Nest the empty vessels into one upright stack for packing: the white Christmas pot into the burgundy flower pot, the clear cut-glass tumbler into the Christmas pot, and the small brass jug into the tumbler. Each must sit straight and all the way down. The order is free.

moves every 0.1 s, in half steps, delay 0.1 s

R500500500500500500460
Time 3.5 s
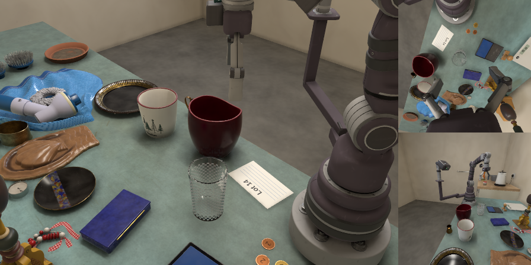C537 R507559361500600500496500400092e552527356

R493508513501504502460
R485518532501512506460
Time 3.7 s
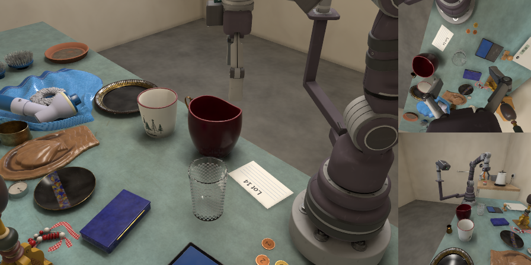C537 R507559361500600500496500400091e552527356

R474530551501518511460
R467536563502524513462
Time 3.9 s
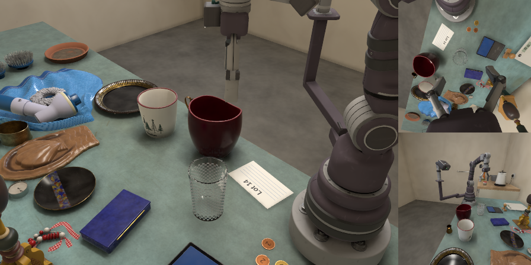C537 R506561363498600500493500400079e552527356

R464540572503526514500
R462542577503526514500
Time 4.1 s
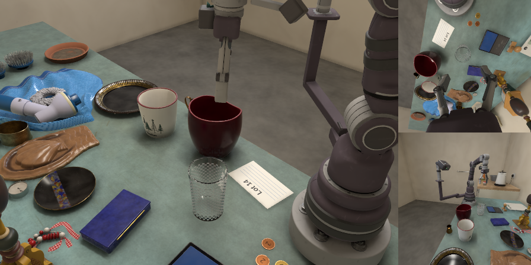C537 R503564368495600501487500401061e551527357

R460546585503528519500e478508536
R458550590504530521500
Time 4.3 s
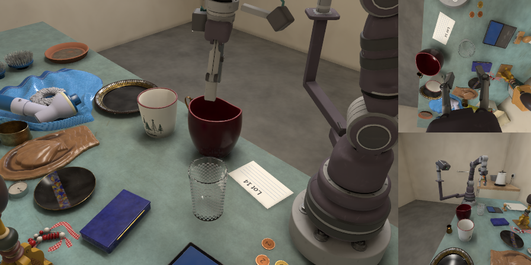C537 R500567374491600502480500402045e549527358

R454556601507536523500
R449560613511540526500
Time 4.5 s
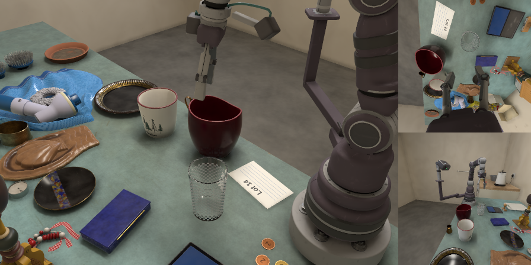C537 R496571381486599503472499404045e547528361

R444562617514542529500
R442562616519542529500
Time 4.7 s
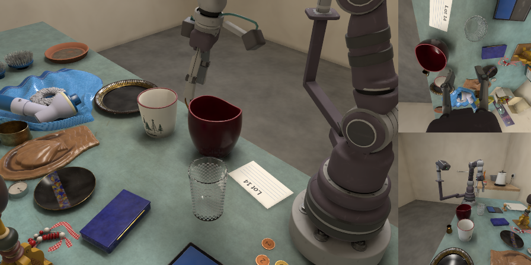C537 R492576390480598508461500408045e545529365

R444562613525540528500
R445562610529540526500
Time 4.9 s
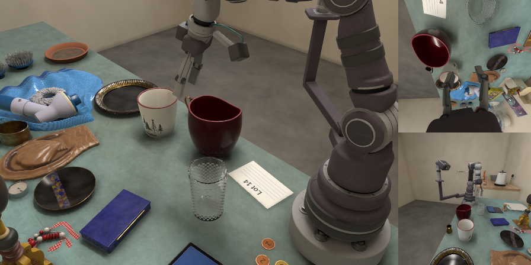C537 R488581399474595515451500413045e542531369

R447560609529540523500
R447558609531540522500
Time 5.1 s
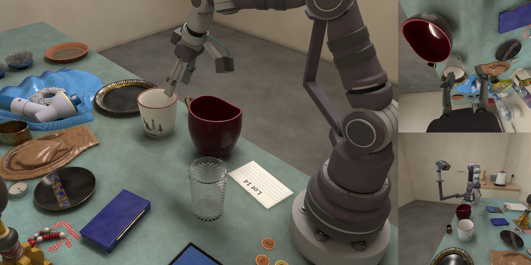C537 R483586408470592525442503419045e539534372

R447558609531538522500
R447558609532538524500
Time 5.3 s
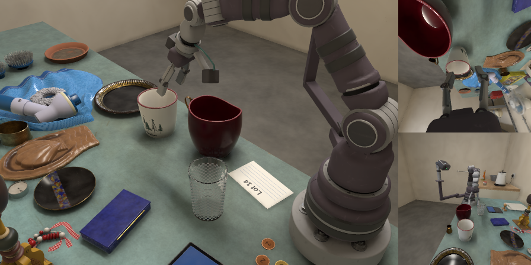C537 R479590416468588536433506426045e535537376

R447560609529536528500
R446558607526534530500
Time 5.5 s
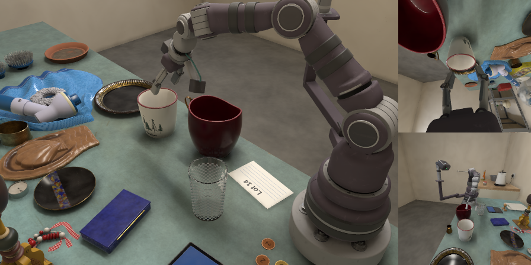C537 R475595425467582546426507434045e530543378

R451552594521530528500
R460542576515522526500
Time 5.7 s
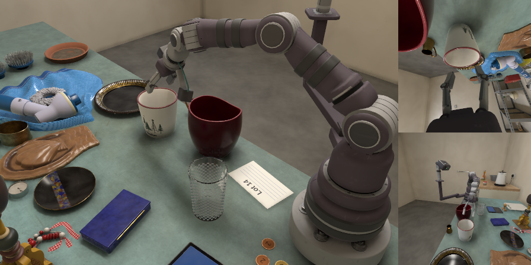C537 R470601435465575556418504443045e523555382

R473528549511514517500
R485516528
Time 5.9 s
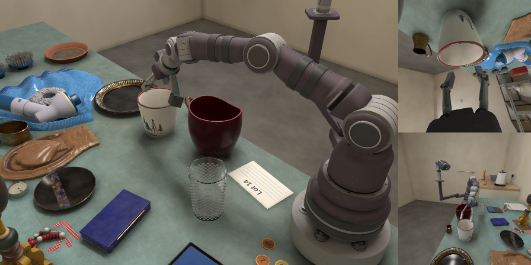C537 R468603440464572560415502447045e522559383

R493506513503504505500
R496502504
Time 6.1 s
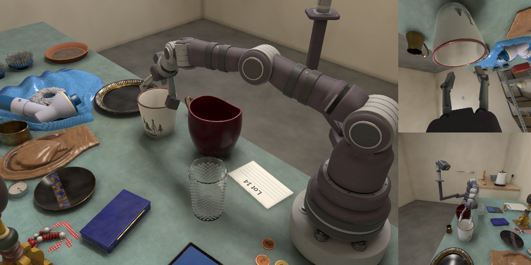C537 R467604442464570562414501449045e520565383

hold
hold
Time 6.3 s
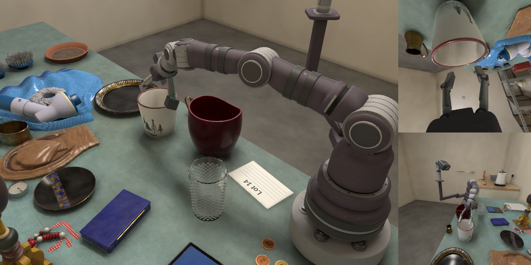C537 R467604442463570562414500449045e520565383

hold
R499518498
R499536498
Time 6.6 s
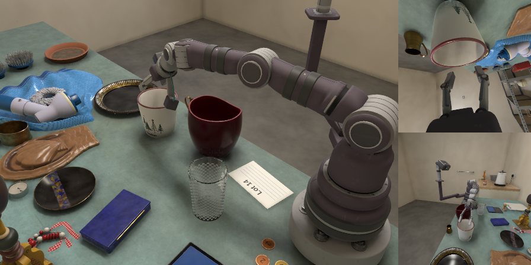C537 R467604442463569562414500449045e520566383

R499552498
R499558498
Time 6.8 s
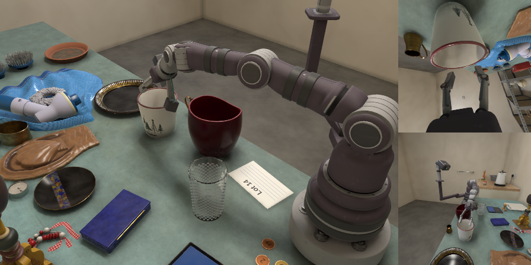C537 R467606442463569562414500449045e520566383

R500552500
R500542500500500500531
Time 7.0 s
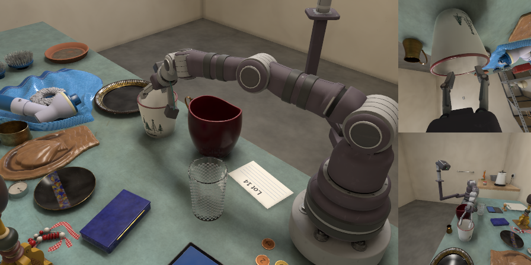C537 R466612442463569562414500449045e519570383

R500528500
hold
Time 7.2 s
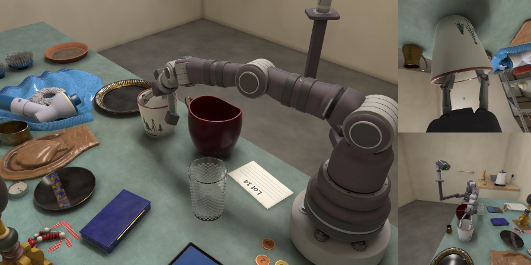C537 R466615442463570562414500449045e519571383

R500508500
hold
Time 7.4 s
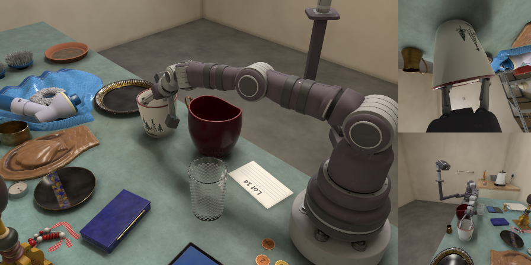C537 R466616442463569562414500449050e519572383

hold
hold
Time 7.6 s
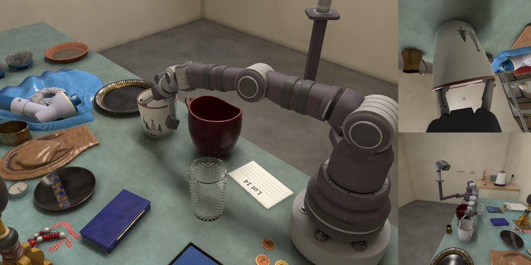C537 R466617442463570562414500449060e519573383

hold
hold
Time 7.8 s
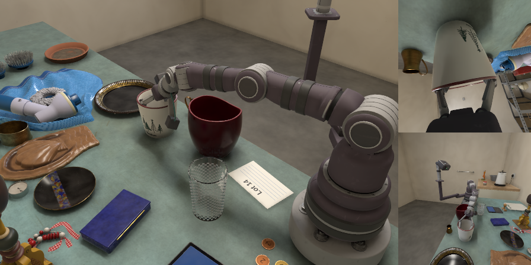C537 R466617442463570562414500449061e519573383

hold
hold
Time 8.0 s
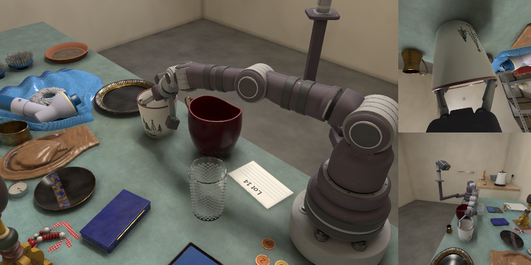C537 R466617442463570562414500449062e519573383

hold
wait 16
R500476500
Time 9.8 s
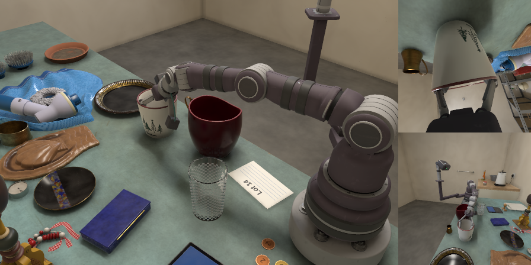C537 R467617442463570562414500449062e519573383

R504452498500498500500
R513418491
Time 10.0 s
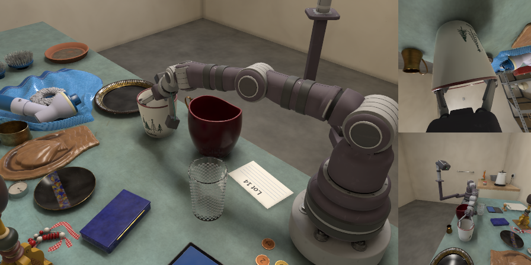C537 R467616442463570562414500449062e519572383

R526396485501496502500
R539380476503494501500
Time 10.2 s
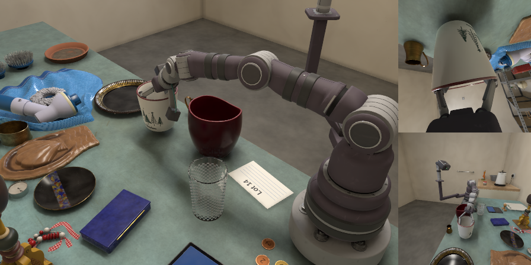C537 R467609441463570561414500448062e520567384

R550376471503494501500
R560380463502494499500
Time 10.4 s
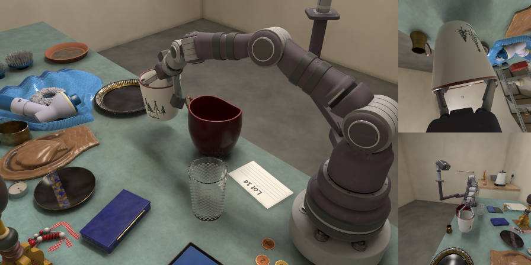C537 R471600439461569561415500447062e523557384

R568388457500494500500
R581412448
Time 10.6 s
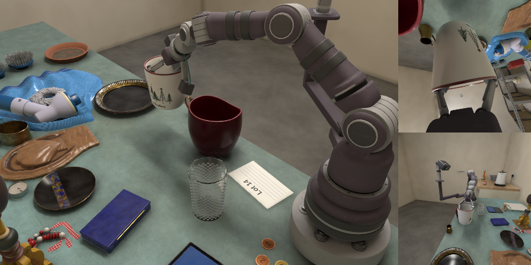C537 R477588436460569561416500445062e532543380

R595440439500496500500
R605472432502496499500
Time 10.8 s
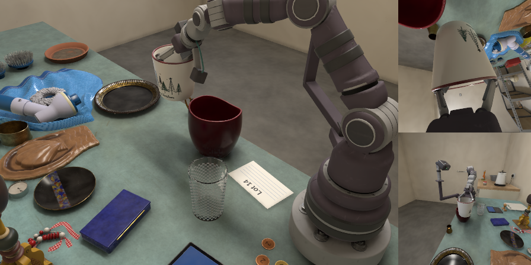C537 R482583433459569560417500444062e535539379

R605496432502496499500
R590508439500496500500
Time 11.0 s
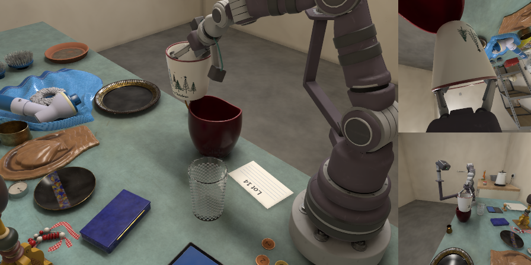C537 R490581427459568560418500443063e543533373

R571514454
R545512469
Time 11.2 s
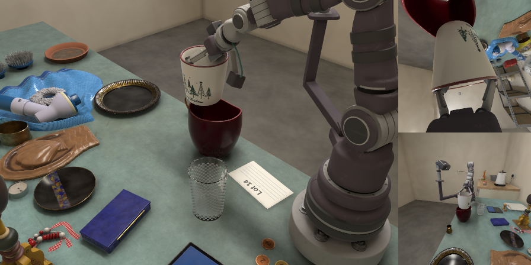C537 R497581422458568560418500442063e548529367

hold
R510502493
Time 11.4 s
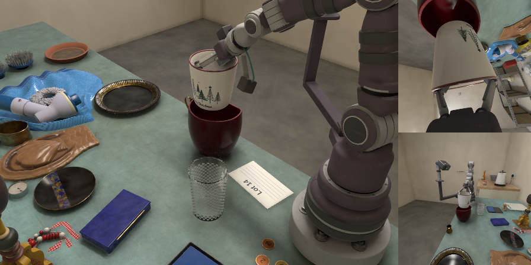C537 R501583420458568559419500442063e552528363

hold
hold
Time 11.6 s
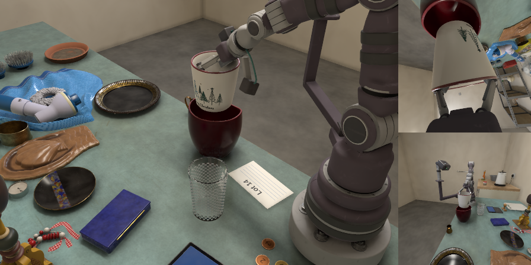C537 R501583420458568559419500442063e552528363

hold
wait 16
R500522500499500498500
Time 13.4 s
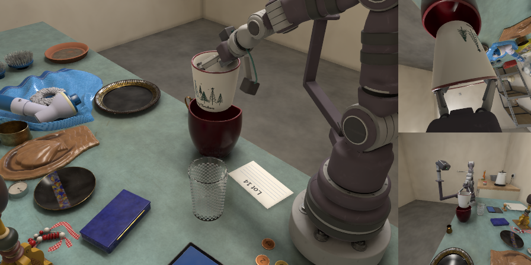C537 R501583420458569559419500442063e552528363

R502546499497500499500
R502576499
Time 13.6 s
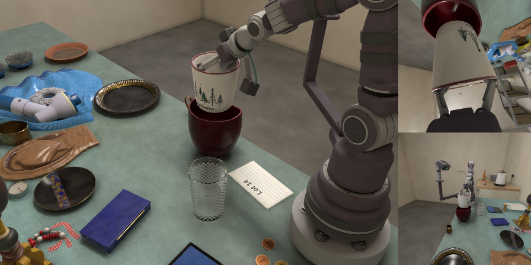C537 R501585420458569559419500442063e551528364

R502594499497500499500
R502608499
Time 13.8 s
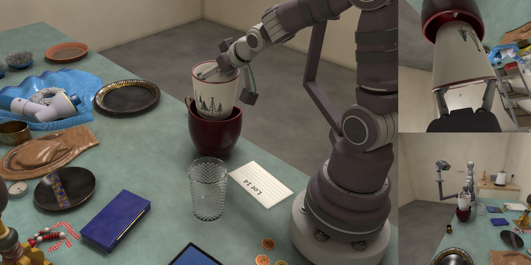C537 R501590420458569559419500442063e550528366

R501610497
R501600497
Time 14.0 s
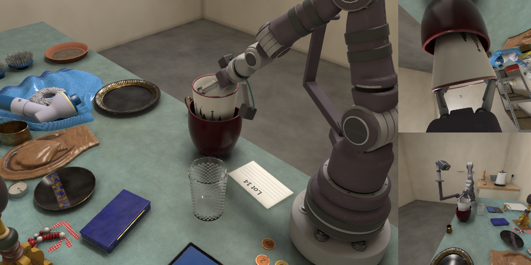C537 R501599420458569559418500442063e547530371

R501582497
R502560499
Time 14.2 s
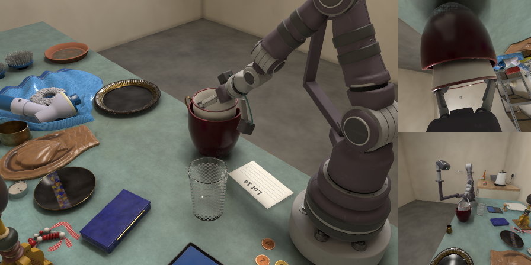C537 R501607420458569559419500442063e543534376

R502540499
R501522497
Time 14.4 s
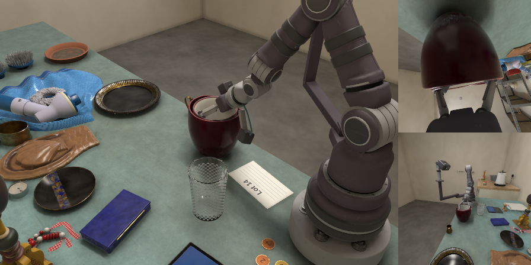C537 R501612420458570558418500442063e541537380

R499512498500500500490
R499506498500500500490
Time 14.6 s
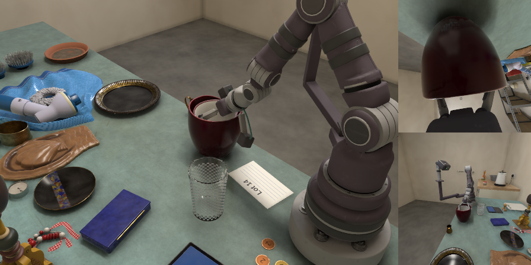C537 R502614420458569559418500442063e539538381

R499506498500500500490
hold
